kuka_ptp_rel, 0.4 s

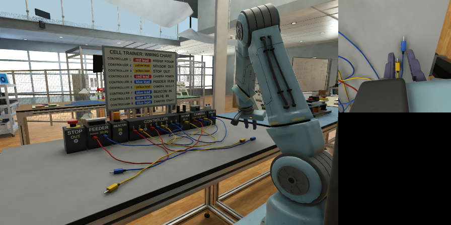R joints 1 20 -41 120 -15 26 38, 413 -310 71, 12 -44 -89, -97 -25 -1, 25. Torso joints 457. Base. Camera -112 507 293, 81 -56 -17, -57 -82 -1

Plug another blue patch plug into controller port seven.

PTP_REL {A1 -0.34, A2 2.85, A3 -1.81, A4 0.70, A5 1.55, A6 -1.01, A7 4.76}
